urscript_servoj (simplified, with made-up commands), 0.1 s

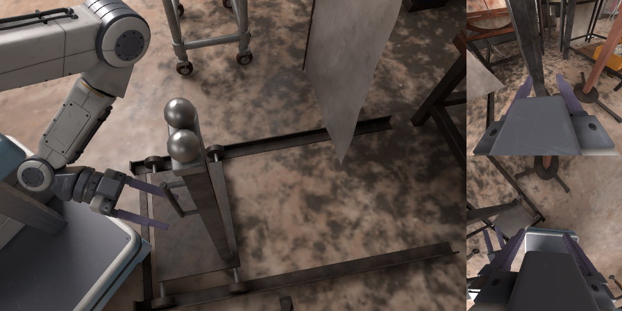R joints -42 31 104 0 45 42, 600 105 764, 0 0 -100, 0 -100 0, 80. L joints 78 101 141 -55 -106 -50, 508 343 574, 87 34 -35, 36 -93 0, 50. Torso joints 526. Camera 755 274 1186, -30 35 -88, 82 57 -5
right: servoj([-0.7371, 0.5471, 1.8105, 0.0001, 0.7842, 0.7371])
right: rq_move(0)
left: servoj([1.3666, 1.7589, 2.4562, -0.9582, -1.8546, -0.8738])
left: rq_move(96)
set_torso([0.526])

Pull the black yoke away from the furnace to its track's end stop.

left: servoj([1.4956, 1.7761, 2.4640, -0.8987, -1.6759, -0.9429])
left: rq_move(49)
